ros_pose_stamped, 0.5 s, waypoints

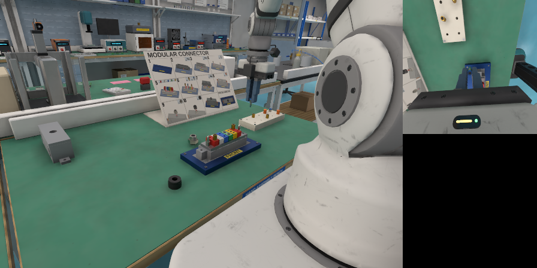R 462 -342 145, 0 0 -100, -100 -1 0, 11. Base. Camera 26 275 346, 67 -61 -42, -66 -75 4
pose: {position: {x: 0.4624, y: -0.3421, z: 0.1445}, orientation: {x: -0.712, y: 0.702, z: -0.003, w: 0.000}}
gripper: {position: 0.0109}
base: {forward: 0.0000, left: 0.0000, turn_left: 0.000}

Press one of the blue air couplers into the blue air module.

pose: {position: {x: 0.4247, y: -0.1904, z: 0.1327}, orientation: {x: -0.712, y: 0.702, z: -0.001, w: 0.001}}
gripper: {position: 0.0000}
base: {forward: -0.0001, left: 0.0000, turn_left: 0.000}
